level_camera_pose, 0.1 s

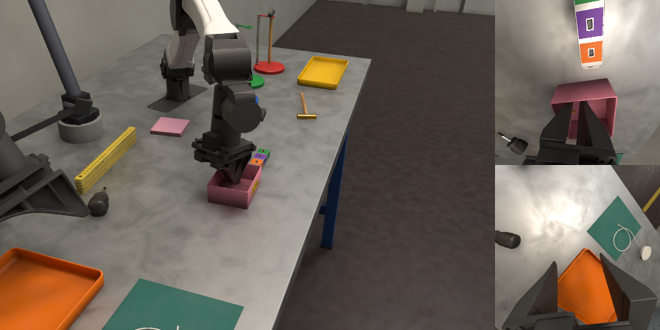R -243 422 584, 46 89 -7, 54 -34 -77, 75. L -14 525 826, -9 99 -12, 79 0 -62, 12. Camera 1340, 1 51 86, 100 -2 0
R439605396546589493554466423075 L496631457491599488579500438012

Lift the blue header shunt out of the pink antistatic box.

L497630457491599489578500438012
